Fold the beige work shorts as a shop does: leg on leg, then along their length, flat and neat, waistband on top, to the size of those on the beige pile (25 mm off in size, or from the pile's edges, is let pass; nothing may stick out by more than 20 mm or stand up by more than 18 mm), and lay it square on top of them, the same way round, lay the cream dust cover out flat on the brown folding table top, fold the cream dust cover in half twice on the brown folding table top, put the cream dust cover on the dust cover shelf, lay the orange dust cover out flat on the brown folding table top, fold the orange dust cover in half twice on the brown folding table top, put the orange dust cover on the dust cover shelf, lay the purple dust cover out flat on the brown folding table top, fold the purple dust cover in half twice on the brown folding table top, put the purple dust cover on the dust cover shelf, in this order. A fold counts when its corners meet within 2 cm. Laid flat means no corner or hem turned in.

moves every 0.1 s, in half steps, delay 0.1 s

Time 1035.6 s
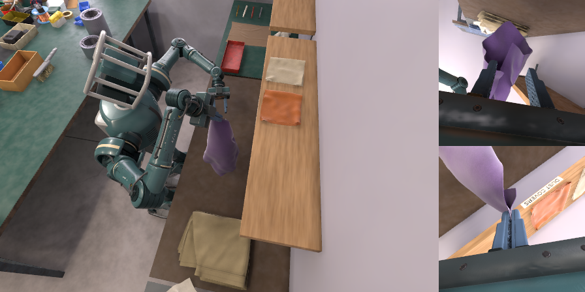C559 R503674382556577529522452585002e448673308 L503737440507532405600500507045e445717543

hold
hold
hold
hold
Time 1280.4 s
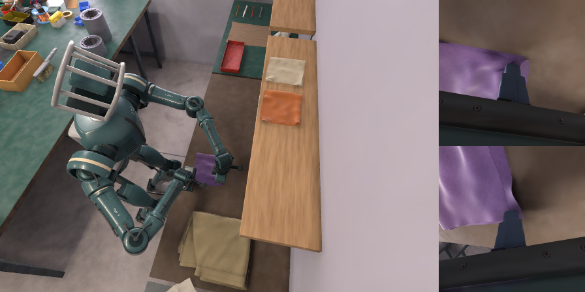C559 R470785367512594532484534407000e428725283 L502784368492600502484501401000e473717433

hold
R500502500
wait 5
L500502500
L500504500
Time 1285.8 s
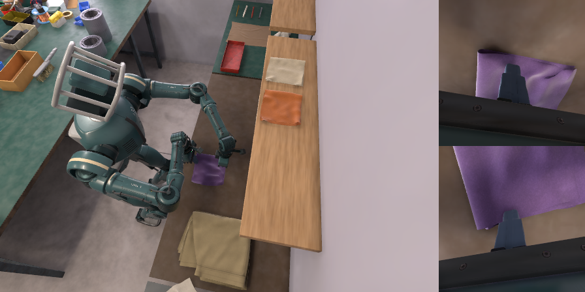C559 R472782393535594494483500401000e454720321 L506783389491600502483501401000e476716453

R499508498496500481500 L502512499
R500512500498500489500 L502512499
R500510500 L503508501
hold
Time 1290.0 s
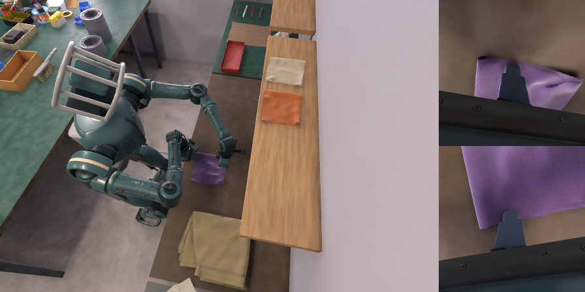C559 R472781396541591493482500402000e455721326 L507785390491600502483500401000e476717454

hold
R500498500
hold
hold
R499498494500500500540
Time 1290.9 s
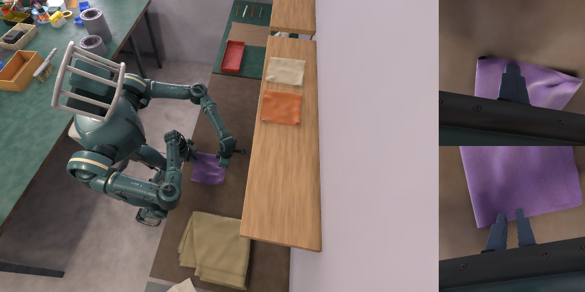C559 R471779392542590493482501402024e454719322 L507785390491600502483500401000e476717454

R496498472
R496500472501500497500
R496502472
R496506472501500497500e490494471
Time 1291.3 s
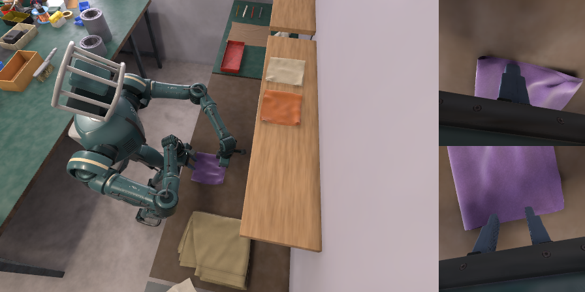C559 R470779386545589494483502401040e452719315 L507785390491600502483500401000e476717454

R496508472
R497508474
R495510480
R496508486
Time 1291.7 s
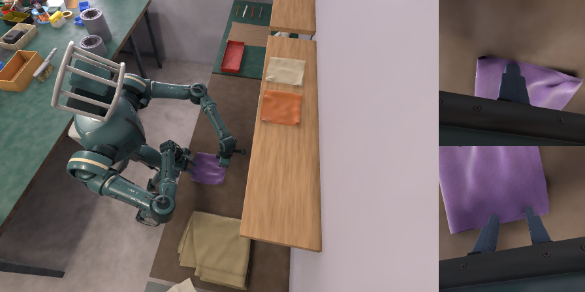C559 R470781380546589494483502401040e450719310 L507785390491600502483500401000e476717454

R498504489502500499500
hold
hold
hold
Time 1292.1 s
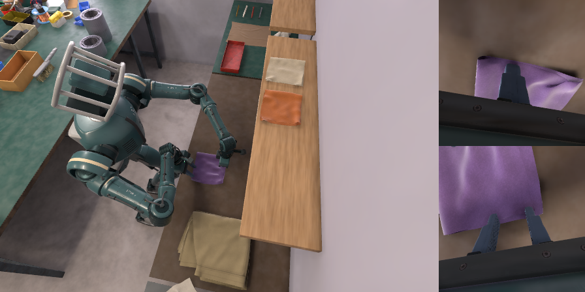C559 R469781379546589495483503401040e449719308 L507785390491600502483500401000e476717454

R500502500496500500500
R500506500491500501500
R500508500488500503500
R499508498486502504500
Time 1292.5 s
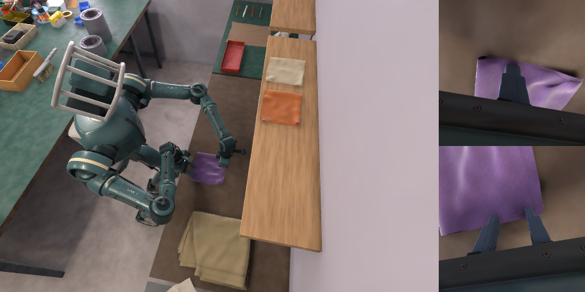C559 R469782379545589490483497401040e451719311 L507785390491600502483500401000e476717454

R498506501489500502500
R500504500493500500500
R500502500496500500500
hold
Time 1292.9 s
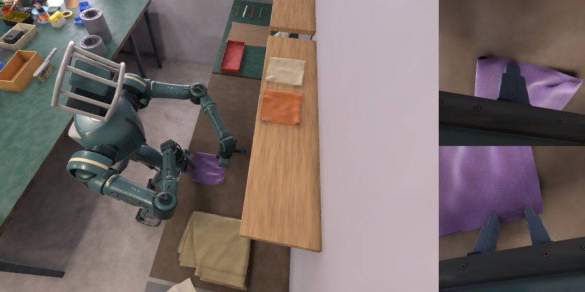C559 R469783379545588484483491402040e452719315 L507785390491600502483500401000e476717454

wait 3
R500502500
hold
R500502500
R500502500
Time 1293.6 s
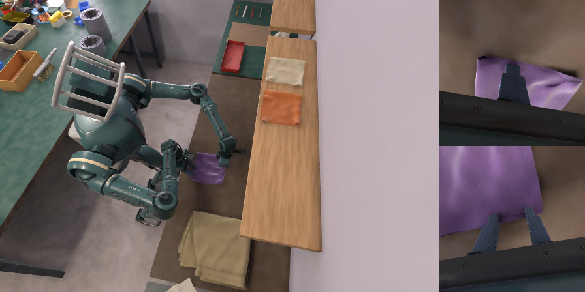C559 R469784379545588484483491402040e452720315 L507785390491600502483500401000e476717454

hold
R500502500
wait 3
R501502502
R502502503
R501502506
R502502508
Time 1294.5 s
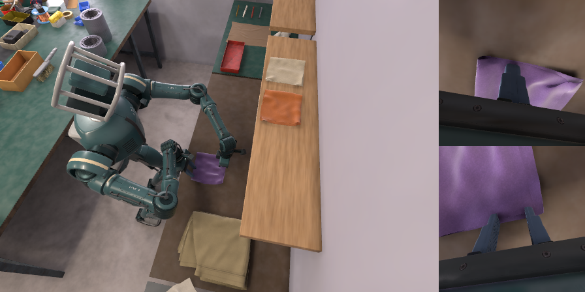C559 R469784380545588484483491402040e452720315 L507785390491600502483500401000e476717454

hold
R501502506
hold
hold
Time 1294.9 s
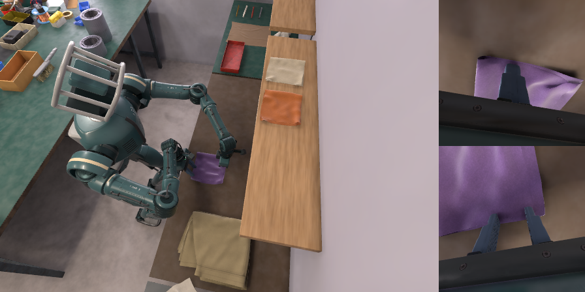C559 R469784381545588484483491402040e453720316 L507785390491600502483500401000e476717454

hold
R500494500502500503514 L500496500500500500540
R500484500506500506500 L500488500500500500540
R502474499508502509500 L500476500500500500540
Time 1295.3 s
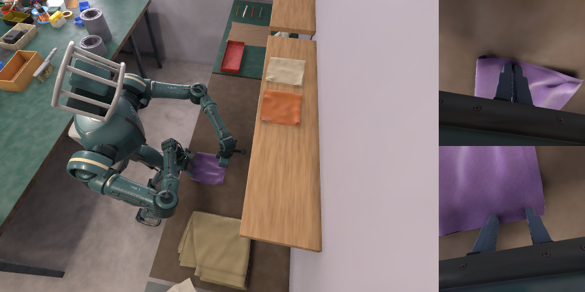C559 R469782381543589485483492402050e452719315 L507784390491600502483500401013e476717454

R502470496509502516500 L501468502500500500540
R508472491510500522500 L500466507500500500532
R513474486511500524500 L499468510
R513476483511502519500 L499472510
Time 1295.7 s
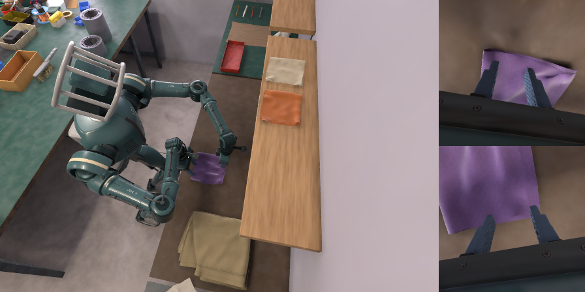C559 R471776379529595492483497402054e450717308 L507777392492600502483500401049e476714456

R513480486509500516500 L501476509
R510486490504500511500 L500482507
R508490493502500508500 L499488505
L500494504
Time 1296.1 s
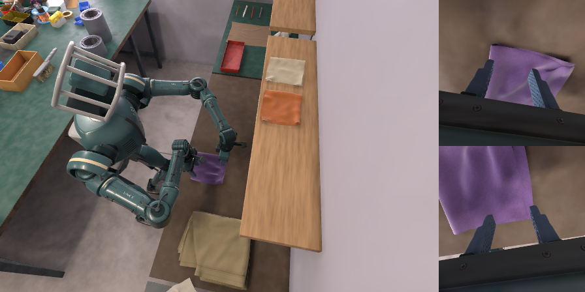C559 R473773377520598496483499401054e448715305 L507773393492600502483500401054e476712458

hold
R500500500
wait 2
R499500498500494500500 L500498500501492502500
R500498496500488500500 L503496501503484501500
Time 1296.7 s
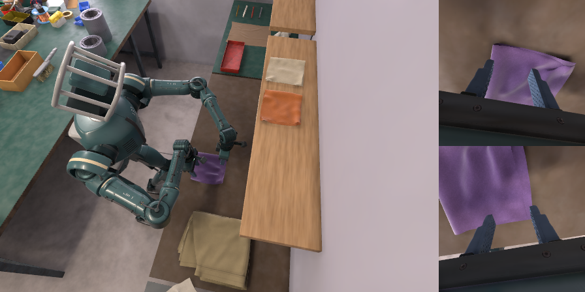C559 R473772376520598496483500401054e448715304 L507773393491600502484501401054e476711458

R501494495501480502500 L504494502503476498500
R501494495501474502500 L505492504505468497500e501488502
R503494494498474501500 L503492505505464497500e498488501
R506494494498474501500 L502494503505464497500e501492497
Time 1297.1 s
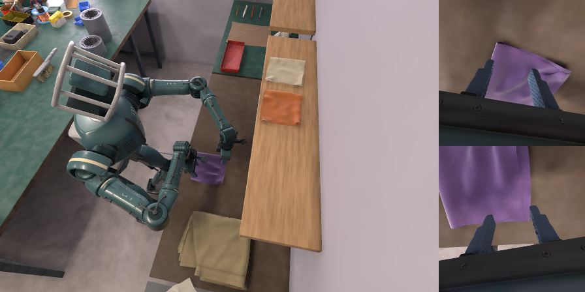C559 R474771375519598500499500400054e446714302 L508771394492600503505504400054e476710458

R509494495501472502500 L503494505507466496500
R508494493501472502500 L503494505507466496500
R506496494498472501500e495490491 L502494503505464497500
R510496497498472501500e497492495 L502496503505464497500
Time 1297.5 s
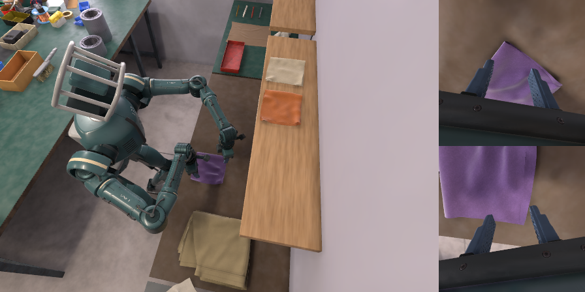C559 R475770374518598503520500402054e445713299 L508770395493600506531508405054e476709458

R510496497501474502500e495492491 L503496505506466499500
R509498495501474502500e494496490 L500498504506466499500e499492498
R510500494498472501500 L499500503502466499500
R512500497500474500500 L500500500497466499500
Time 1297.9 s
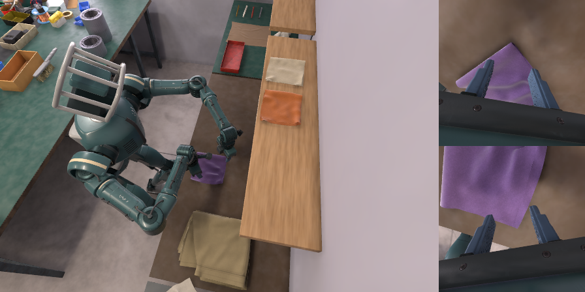C559 R477769373516598507540500408054e444712298 L508769396493599508555511417054e476707457

R515502498500476500500 L498502501496464500500
R517500497500474500500 L498500501493466500500
R519500496500474500500 L498500501491466501500
R521500497500476500500 L497500499491466501500
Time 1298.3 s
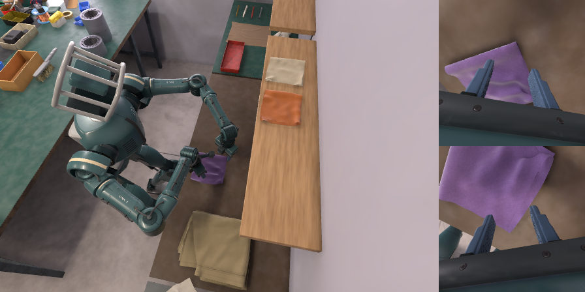C559 R480769373514599510557500418054e444713297 L508769396492600502575507434054e476709461

R523500496500476500500 L496498500492466502500
R524498498500474500500 L496498500492464502500e497496523
R524498498500474500500 L498500501493464500500
R526500497500474500500 L500500500493466500500
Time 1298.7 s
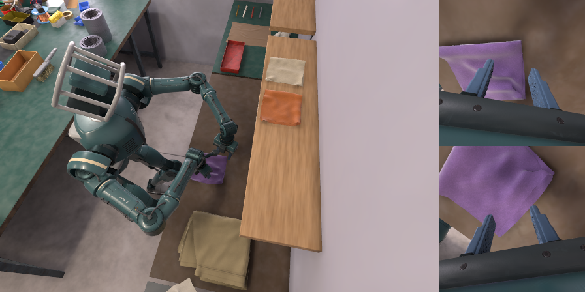C559 R486769372512599512574500432054e444713298 L508769396492599492591504459054e476708466

R524500498500476500500 L499500498491466501500
R524500498500476500500 L497502499492468502500
R526502497500472500500 L498504501494476501500
R531506498503468501500 L497506499497486502500
